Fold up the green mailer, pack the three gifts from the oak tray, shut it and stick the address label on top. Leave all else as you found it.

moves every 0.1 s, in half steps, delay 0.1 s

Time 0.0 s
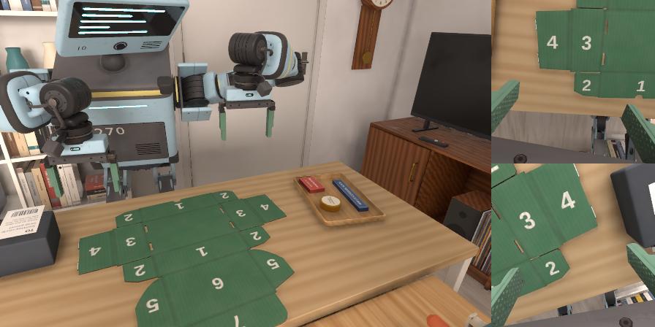C525 R414592400500600499403500475110e338548410 L503570438500600500403500475110e535537505

hold
B500501499
B499504498
B498508495
B497511493
B496515490
B494519488
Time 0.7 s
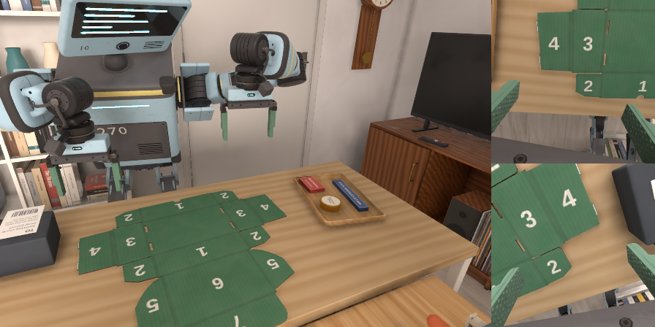C525 R415592401500600500403500477110e339548413 L505570438500600500403500476110e537537505

B494522486
B493524485
B493527483
B492530481
B491532479
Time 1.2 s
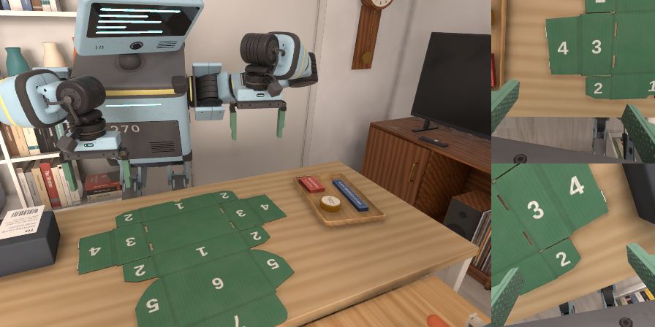C525 R419592406500600500402500482110e344548422 L511570438500600500402500482110e547537503

B491534478
B491536477
B490537477
B490537476
B490538476
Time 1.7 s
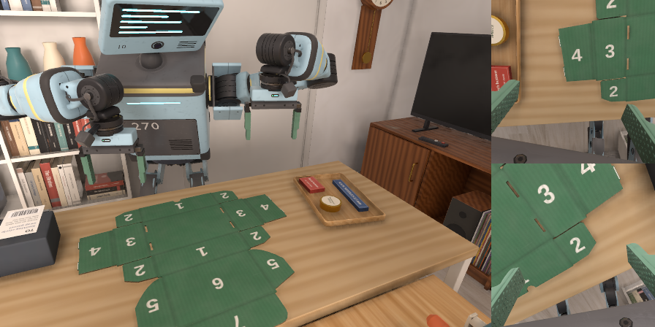C525 R426592413500600500400500491110e353548436 L521571437500600500400500490110e562537499

B490538476
B490538476
B490537476
B491536477
B491534478
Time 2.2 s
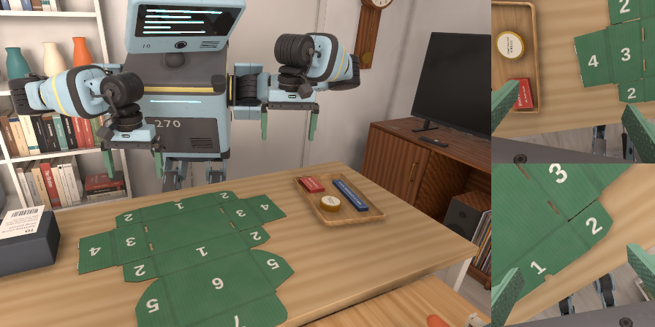C525 R435592420500600499400500500110e363548450 L531571436500600500400500499110e578537493

B491532479
B492531480
B493528482
B493525484
B494522486
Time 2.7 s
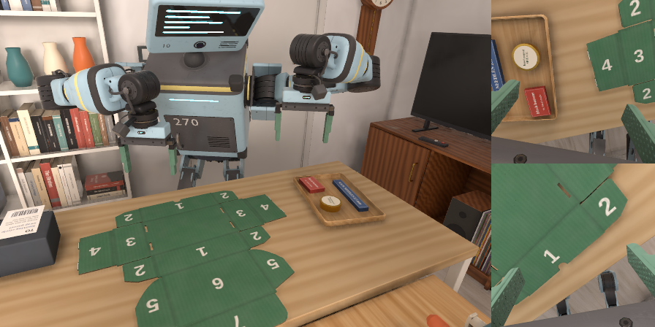C525 R442592426500600499400500508110e373548460 L539570433500600500400500507110e591537487

B495519488
B495516490
B496513492
B498509494
B499504497
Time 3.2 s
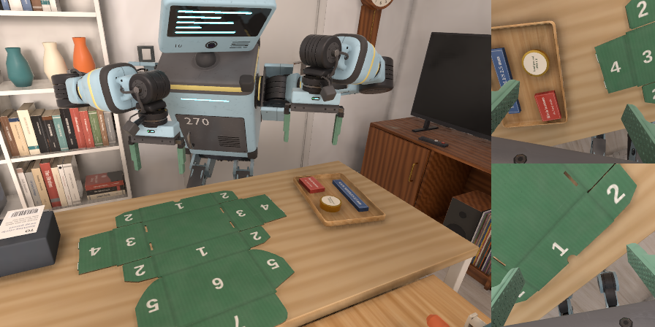C525 R447592429500600499401500512110e380548466 L544571432500600500401500512110e598537483

hold
hold
hold
hold
R490508494500488500460 L485510486500490500460
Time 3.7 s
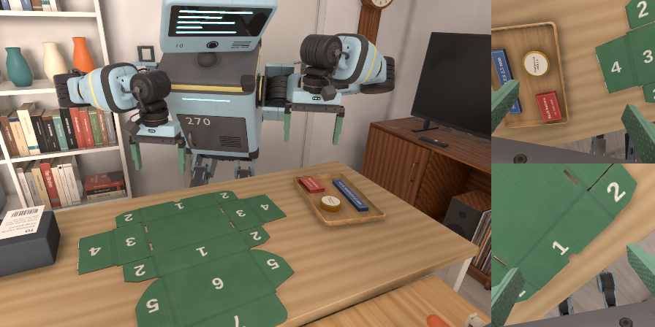C525 R447592429500600499401500513110e380548467 L544570432500600500401500512110e598537483

R478514487500474500460 L465518472500478500460
R474518483500470500460 L457522467500474500460
R474518483500468500460 L458524464500472500460
R465522481500456500460 L452534459500464500460
R455530475500446500460 L444546452500456500460
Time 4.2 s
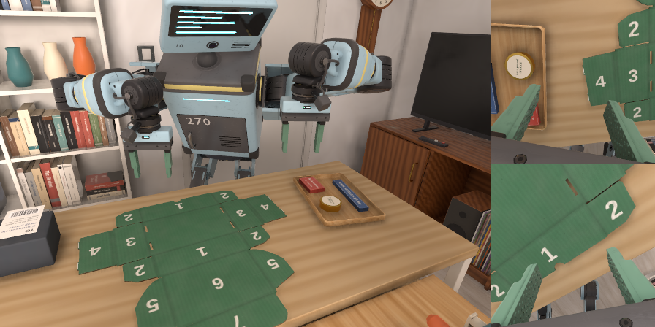C525 R442595426500600500400500491063e377551468 L536575425500600500400500494062e592536475

R450534471500442500460 L442556453500450500460e453500456
R450534471500440500466 L451560460500448500467e460506463
R451532473500438500500e480512509 L464562470498450501500e469512472
R451532473500440500500e482510508 L474566480498452501500e481518479
R453532472500440500500 L487570489499462503500e492522486
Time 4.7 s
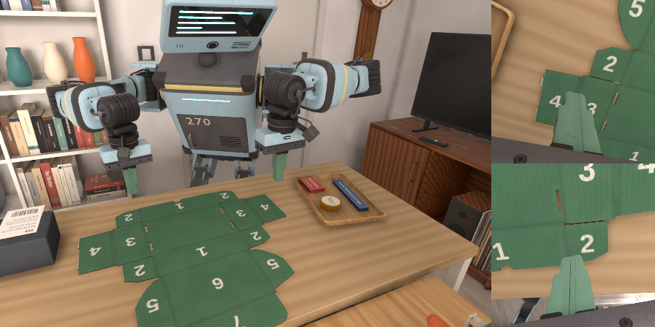C525 R429604418500600500420500440000e371556470 L523590414501600500414501450000e580537464

R450534471500440500500 L494574494501476502500
R452532470500438500500 L499580498500488500500
R457530474500442500500 L500580500
R472518484500466500500 L501550502
hold
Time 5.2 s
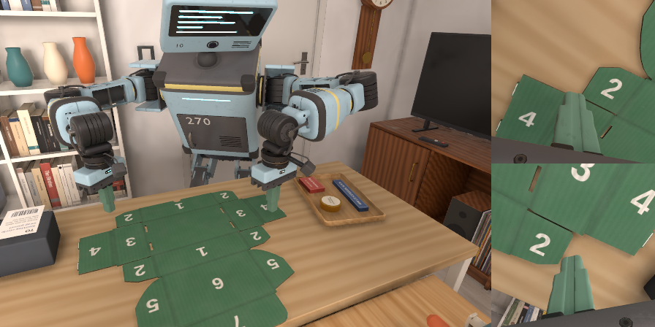C525 R416613411500600500465500406000e368561472 L521611412500600500426500433000e579545461

R500500500498498501500
R501500502 L500500500
hold
hold
hold
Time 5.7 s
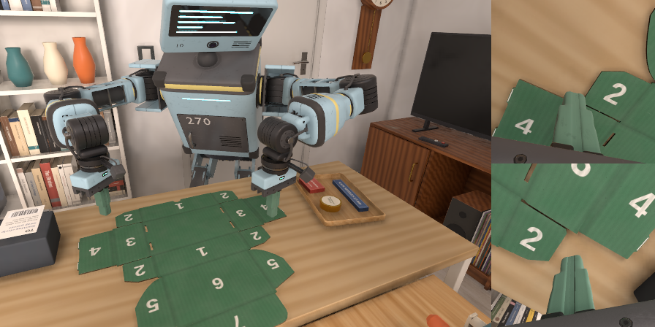C525 R414614410500600500470500405000e367561472 L521613412500600500426500433000e579546461

R497518499 L497518499
R496538500 L496538498500498500500e494510494
R496542500 L498542497e493514492
R500532500 L499532498e498512497
R500524500 L500524500e499508498
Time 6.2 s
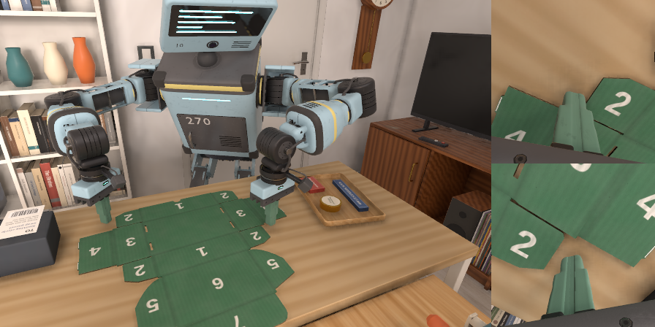C525 R413621410500600500470500405000e367564472 L520621411500600500426500432000e578548459

R500516500 L500516500
R500512500 L500510500
R500510500 L500508500
L500508500
L500508500501500502500
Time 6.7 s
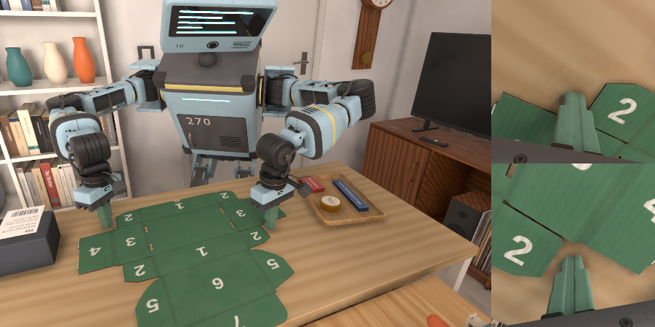C525 R414624410500600499470499405000e367566472 L520623411500600499426500432000e578550459

R500508500502500499500
hold
R502508499 L498508501
R510506497 L490506503
R517506497 L484506505
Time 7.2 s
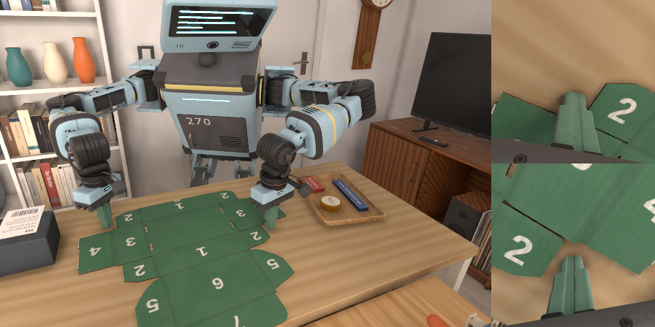C525 R414624410500600500469500405000e367567472 L520623411500600499426500432000e578550459

R519506512e500496500 L486504499
R518506534 L492504491
R515506561 L498504480
R516506579 L500504472
R520506586 L499506466
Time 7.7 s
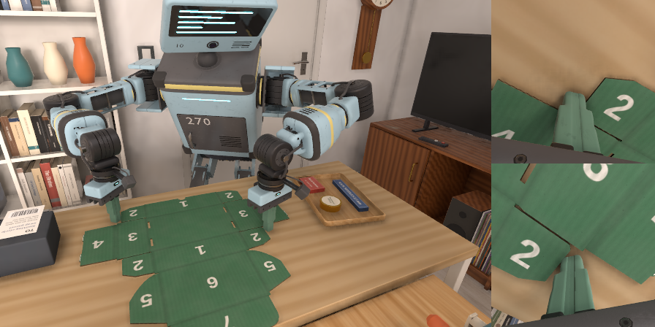C525 R417624419500600499469499405000e364566474 L519623409500600500426500432000e576550458

R525506585e470500520 L496506465
R528506583 L492506467
R529506580 L491506468
R527506565 L489506474
R520506549 L489506481
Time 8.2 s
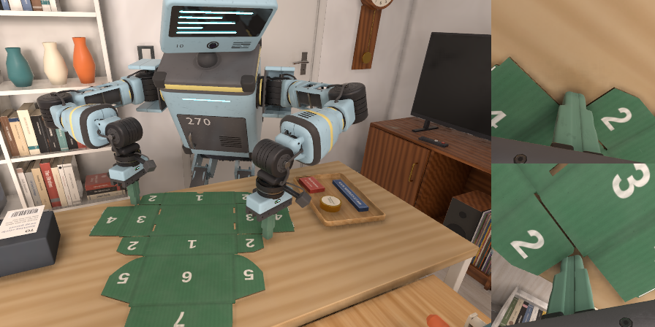C525 R423624440500600499469499405000e357566479 L518623402500600501426500432000e571551455

R509504532 L496504486
R500502519 L504502486
R493490511 L506490487
R492474510501500502500 L507474489500500500538e498484501
R498454508498498501500 L501454495504494507500e502478503
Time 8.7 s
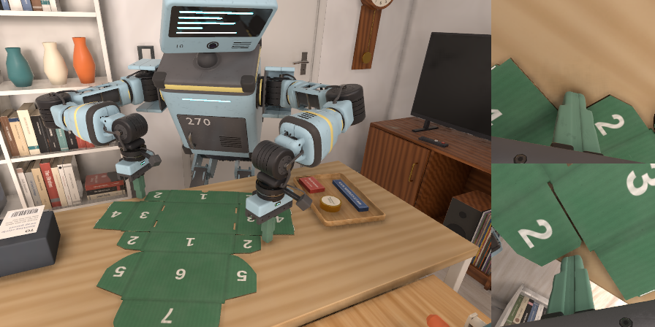C525 R424623446500600500469500405000e355567481 L518622398500600500426500432000e569552454

R508446509500494500500 L493448500509486515500
R531460517502490499500 L475460505515478526500
R556478525500488500500 L456478512521474532500
R586488535500488500500e559488458 L430488518522472533500
R614492544500488500500e587488446 L403492525520470534500e488518491
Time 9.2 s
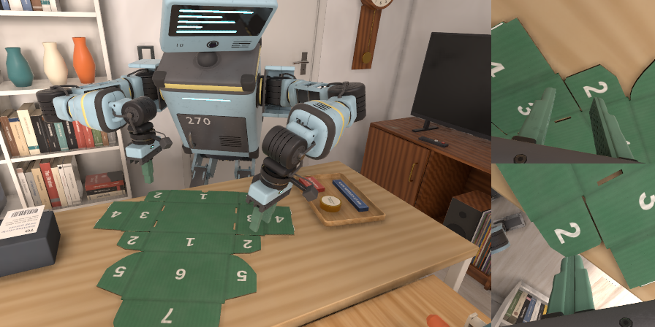C525 R433612451500600500477500403000e358562478 L511612400478597512440496420038e570550454

R641496554500488500500e619494439 L379492534520470534500e479518489
R652496557500488500500e637498445 L355494542523470535500e472524484
R599498537500492500500e593500468 L331498549523470535500e456530480
R530500512e530500492 L327498549521472532500e446528479
L383496534512484521500
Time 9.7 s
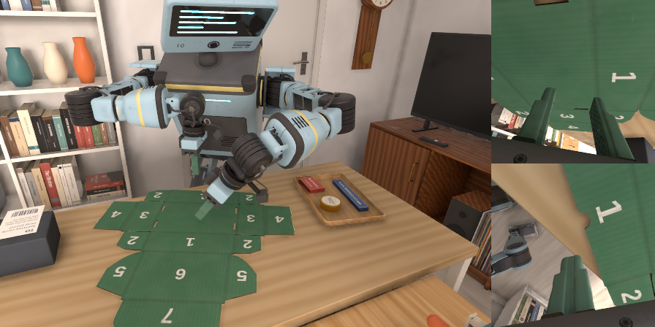C525 R465611463499600500486499401000e387560464 L472611411444581519467499406038e562556451

R497500499 L459500513
L500500500
R502500499
hold
hold
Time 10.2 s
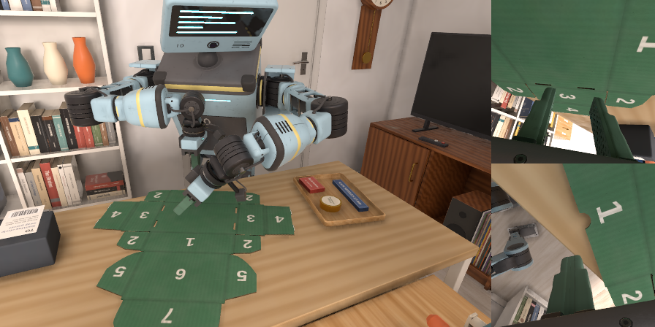C525 R464611463500600500486500401000e387560464 L462610414438576519471500404038e558559449

R499500498
R497500499 L499502498
R497500499
L498500501
hold
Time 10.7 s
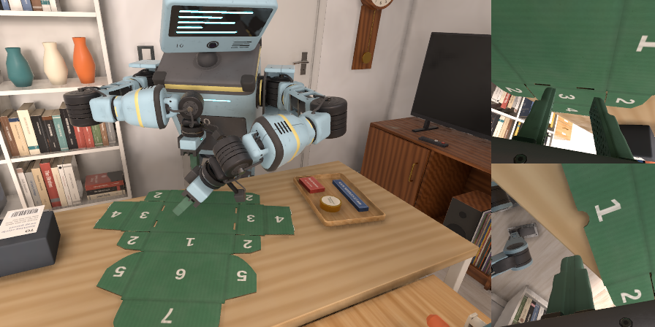C525 R463611463500600500486500401000e386560464 L462611413438577519471500404038e557559449

hold
R499526498502498499500 L500524493500496500500
R501548497502496499500 L498546489
R501550497 L499548494
R500542500 L499536498500498500500
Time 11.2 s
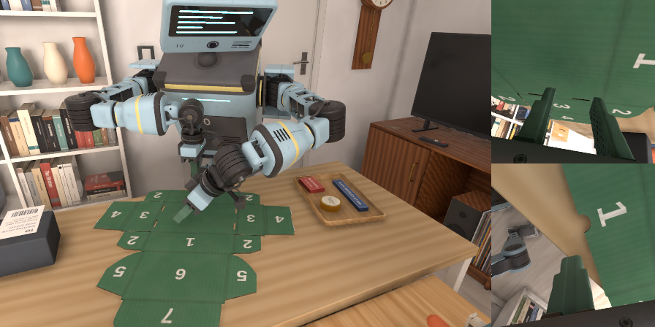C525 R463618462500600501488501401000e386563464 L462617412438577518472500404038e557562449

R499530503 L500526500
R500520500 L500518500
R500512500 L500518500
R500508500 L501520502
L501522502
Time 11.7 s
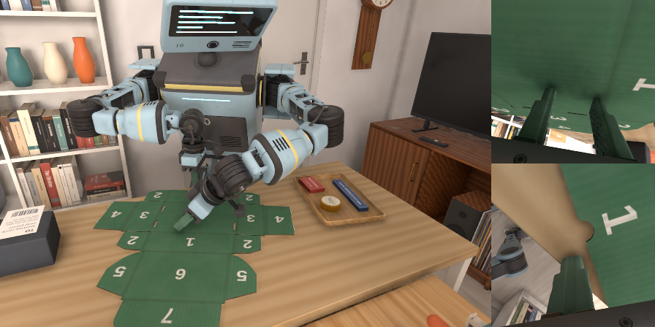C525 R463624462500600500488500401000e386568465 L462621412437576517473499404038e556565449

hold
hold
R499504494
R499502487
R499502482
R500502481
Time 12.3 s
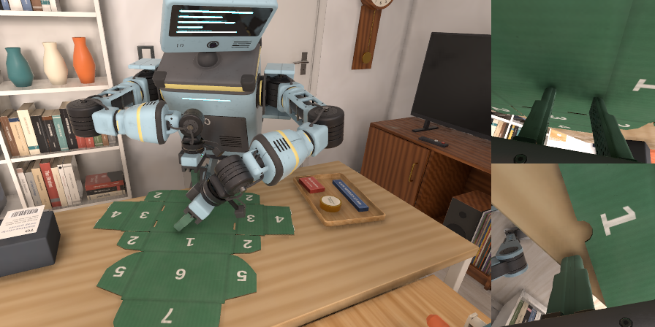C525 R463624462500600500488500401000e386568465 L462621412437576517473499404038e556566449

R500502484
R500500488
R499498487498500492500
R499496487497502483500
R500494488494502471500e446510518
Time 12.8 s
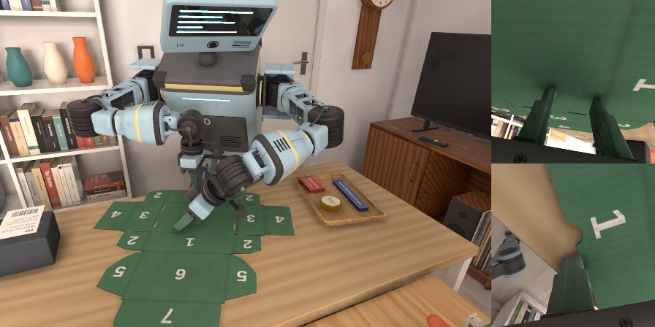C525 R463624459502600501489501401000e385568465 L462621412437576517473499404038e556566449

R498494489491500461500
R498490489483494459500
R499486487471488463500
R500484484466486469500
R498480480464486475500
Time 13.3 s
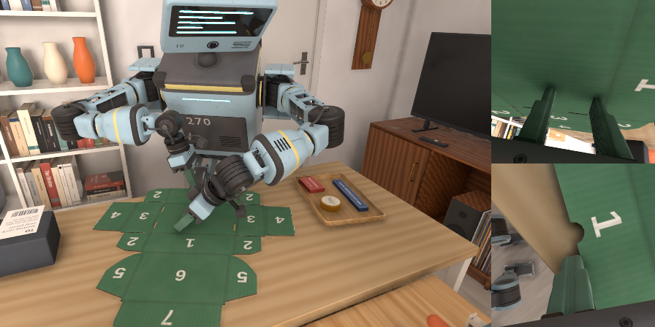C525 R464622458534594490493492401000e368574473 L462621411437576516474499404037e557566449

R497476479472488477500
R498472478485492479500
R500472477498496478500
R501472474510498478500
R499470463521506481500 L497522506
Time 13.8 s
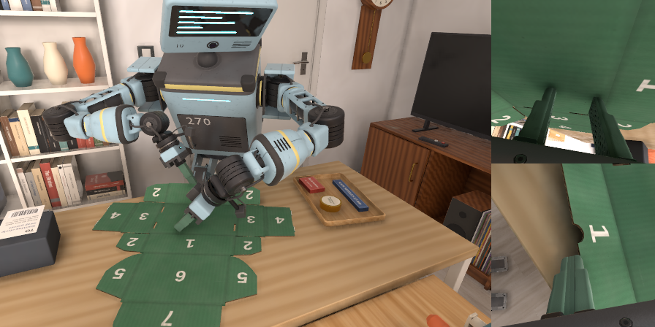C525 R464616456555581480499476403000e357577481 L462621411437576516474499403037e557566449

R499470452527512482500e496488500
R499480443517510490500e508492493
R498496441e513498490
R499508443e516502488
R499508447e516502488
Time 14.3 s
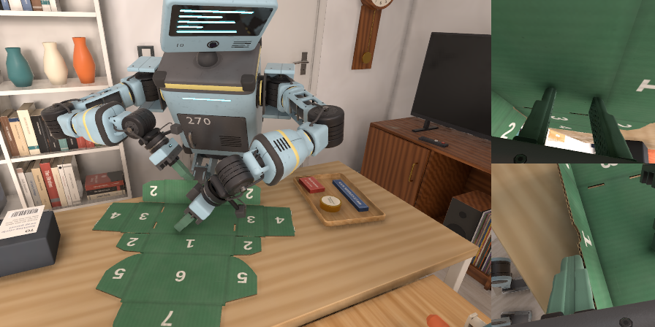C525 R464609445564576490493493401000e357575481 L462621411437576516474499403037e556566449

R499512454e514502489
R498520457
R497526460500502500500
R499526466
R498520480
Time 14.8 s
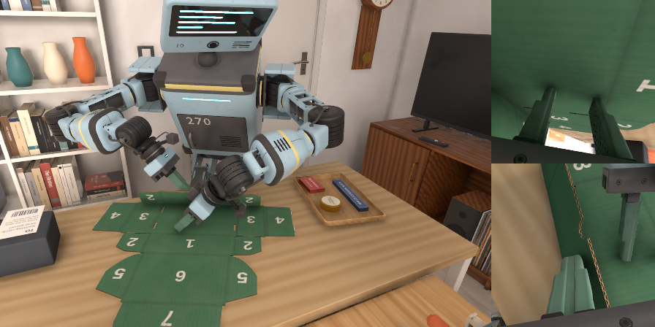C525 R463612434564576489492492401000e361577478 L462621411437576516474499403037e556566449

R498508497
R499486522
R499468545500502504540
R498462543496504514540
R497464530492506526540
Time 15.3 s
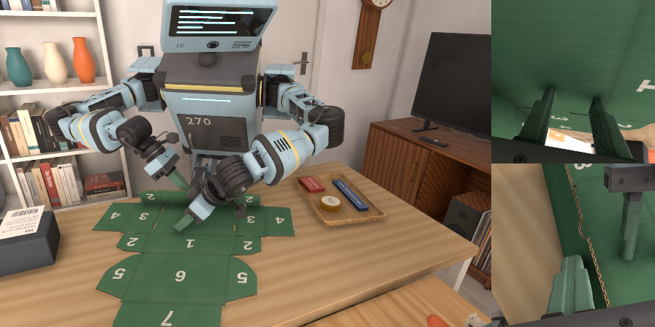C525 R463610437563577488492492401000e360576478 L462621411437576516474499403037e556566449

R498466524489506532528e521434476
R498468520488506530500
R497482511492504518500
R498494504
hold
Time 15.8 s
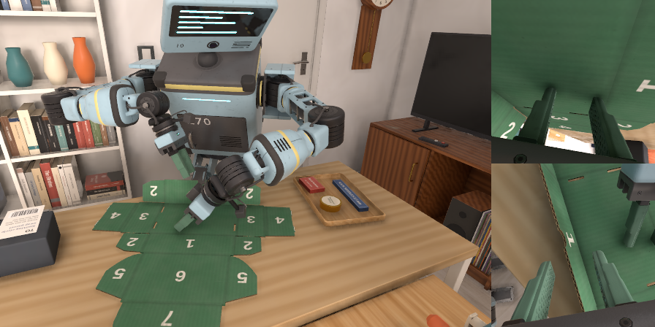C525 R463602444543588478490481402042e364562474 L462621411437576516474499403037e556566449

hold
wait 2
R501502497
hold
R502502499
hold
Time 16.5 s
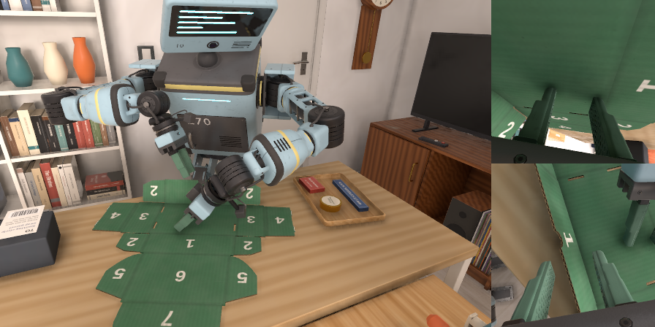C525 R463602444543588478490481402042e364562474 L462621411437576516474499403037e556566449

hold
hold
R498514501488500514497 L498504504
R498526504475500529500 L498486501e496484498
R499528505471500533500 L499468498e496474498
R496526505473498532491 L501458495500500500462
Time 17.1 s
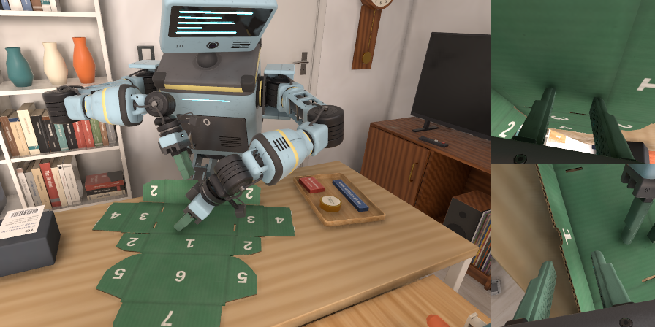C525 R463605444533590470492471405039e368560472 L462620411438576517474500404038e556565448

R497534495482498520500 L512458486500492500500
R499538487494500506470 L529464474501486502500
R500526488 L550468463499484503500
L568472458499482503500
L579476453501482502500
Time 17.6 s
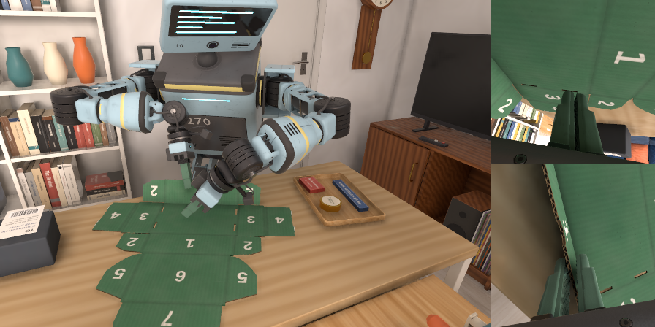C525 R462613443520589459498458409003e374560469 L468610406436576512482500402000e561559450

R500498500 L586482449501484502500e538490517
R499490498503500501500 L583488448501484502500
R501476497507500500500 L582492449499484503500
R500452493512500500500 L581500448500490507500
R500432488519500500500 L580504443501496509500
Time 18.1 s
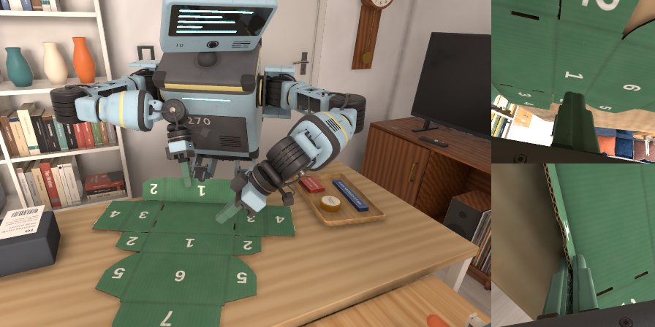C525 R462611442520590461499461408003e374559469 L491605392433574501498500400000e572558455

R499416482523500500500 L579508442501500509500
R500408477525500499500e513450499 L572508446501500509500
R500404472527500498500 L554512461499500510500
R500406468525500499500 L533520478499500514500
R500420468523500500500 L515540491501500521500
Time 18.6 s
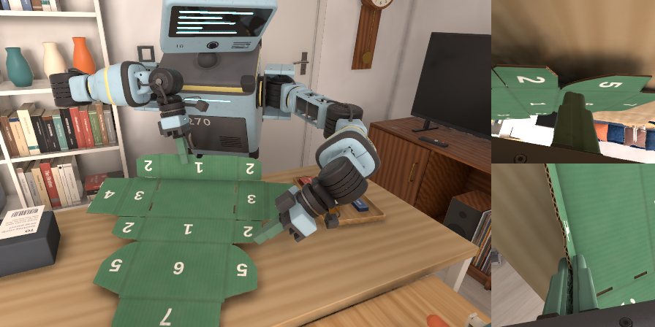C525 R462588437520596482499482402003e377547468 L511607379426568501499500400000e569565453

R502438471519500500500 L497560499500500528500
R501466483 L466544501499498538500
R500490496502500499500 L434514502500498544500e466570501
L419498501500500544500e450568502
R498508501498500501500 L424498501501500537500e449552500
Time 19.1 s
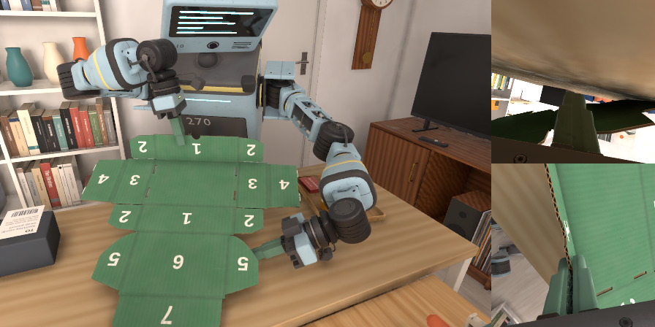C525 R462574431520598495499495400003e384542467 L505616378409542501499500400000e562581453

R501534513491502501500 L453498500501500521500e469526502
R501564530481502500500
R500584535475500501500e459528506
R499592533473500502500
R499598531469500502500 L500500500
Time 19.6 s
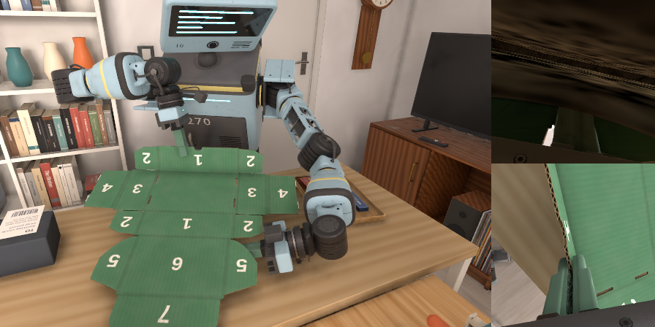C525 R462586436520596482498482402003e378546468 L495616378403526501499500400000e555588453

R500598528465498500500
R500582523466498501500
R500564516470498501500
R502544511478498502500
R500528507484500500500
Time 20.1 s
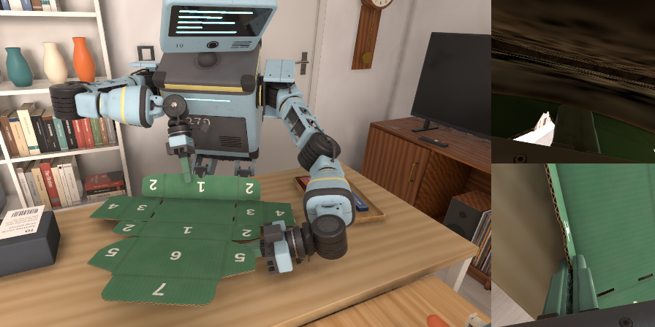C525 R462610443520586453498453412003e374558469 L494616378403526501499501400000e555588453

R500512504
R500504500498498501500
hold
R500500500
hold
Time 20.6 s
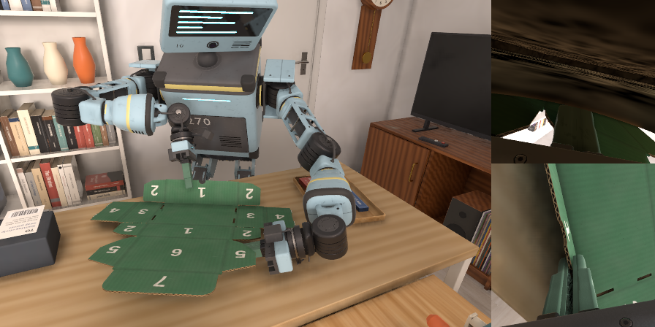C525 R462614444520582447498446416003e374560468 L495616378403526501499500400000e555588453

hold
R501500502e502492499
hold
R501498502
hold
hold
